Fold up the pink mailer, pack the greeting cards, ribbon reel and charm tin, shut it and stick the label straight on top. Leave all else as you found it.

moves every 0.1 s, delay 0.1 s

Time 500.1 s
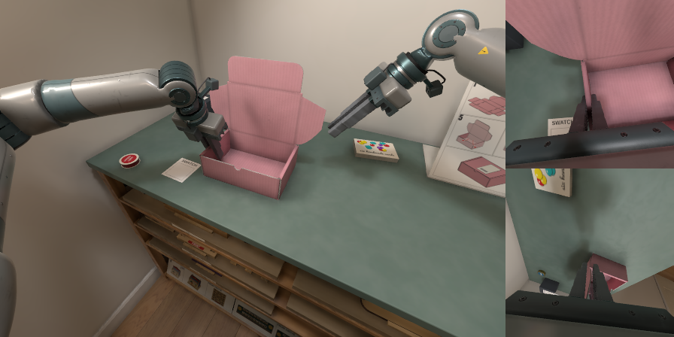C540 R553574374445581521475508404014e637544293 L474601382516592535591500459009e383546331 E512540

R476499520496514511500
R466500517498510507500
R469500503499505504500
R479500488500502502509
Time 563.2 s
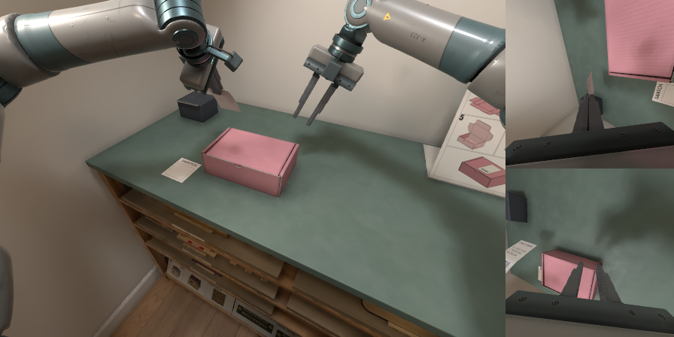C541 R536573386465594506586534462032e605530313 L481557395505570572469569435000e395524332 E512540

L548503452
L548503452498500501500
L547503451e550481511
L544502454499500501500e550482509
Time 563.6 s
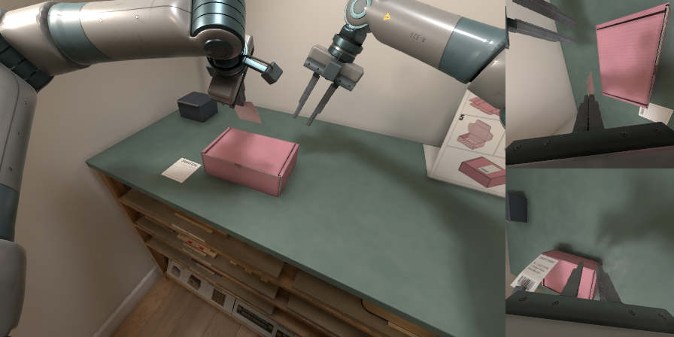C541 R536573386465594506586534462032e605530313 L497559379505571570469568434000e410518337 E512540

L531501467
hold
hold
hold
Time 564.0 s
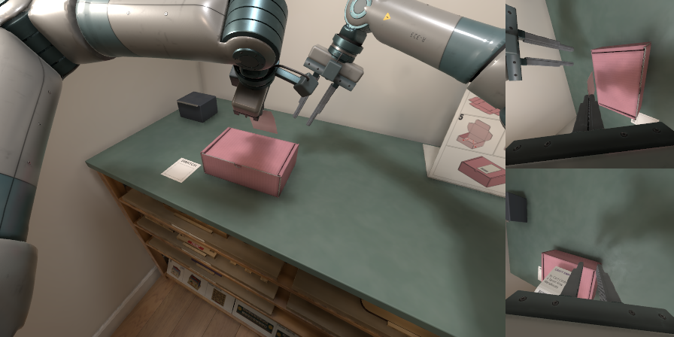C541 R536573386465594506586534462032e605530313 L505559371504571570468567433000e419515338 E512540

L500499499
hold
R491499498498500497500 L500506497
R473500498493500490500 L499519496499499500500
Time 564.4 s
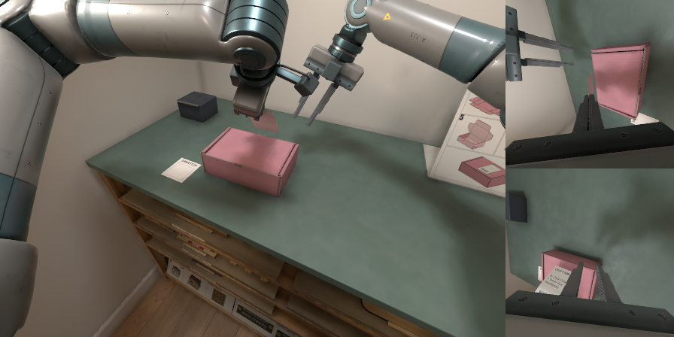C541 R535573386466594506586534462032e604530313 L505560371504571570468567433000e419515338 E512540

R456500498490500484500 L496529493
R445501499488501481500 L493533490
R446506495489501482500 L492531486
R452514488491501485500 L493528484
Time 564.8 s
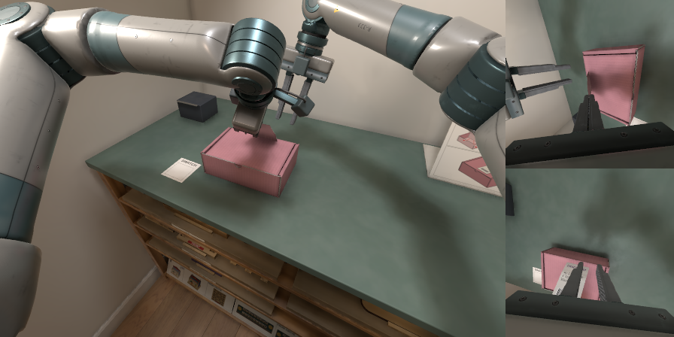C541 R519574386484599493590512459032e575525320 L504570368503572569469567432000e419520340 E512540

R465524484494500489500 L494526484
R479529484 L496524485
R490529487e499512504 L497519488
R496523491 L499511493
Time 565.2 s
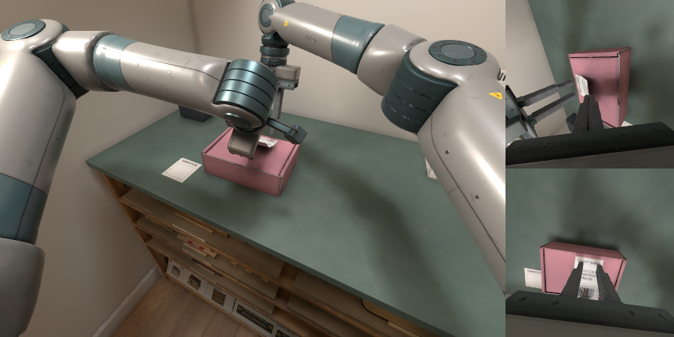C541 R510583381494599488591500458032e564528321 L502579364504572569469567432000e419525342 E512540

R499517494500500500500
R499512496
R500508497 L500499498500500500515
hold
